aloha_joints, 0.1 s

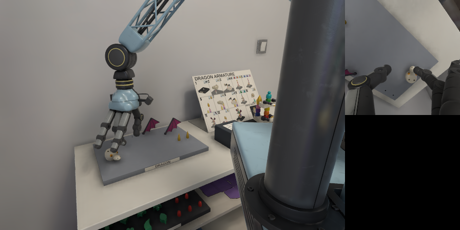R joints -31 45 41 106 -37 45 -75, 362 567 110, -4 0 -100, -97 24 4, 57, tips 0 -41 176, 30 122 160, 0 39 178, -30 124 157. Torso joints 515. Camera -233 291 409, 93 17 -34, 17 -98 -4
[-0.534, 0.777, 0.717, 1.851, -0.651, 0.782, -1.307, 0.38, 0.000, -0.041, 0.176, 0.030, 0.122, 0.160, 0.000, 0.039, 0.178, -0.030, 0.124, 0.157, 0.515]

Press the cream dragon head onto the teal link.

[-0.617, 0.845, 0.711, 1.756, -0.685, 0.813, -1.334, 0.38, 0.000, -0.041, 0.176, 0.030, 0.125, 0.156, 0.000, 0.040, 0.178, -0.030, 0.124, 0.157, 0.515]
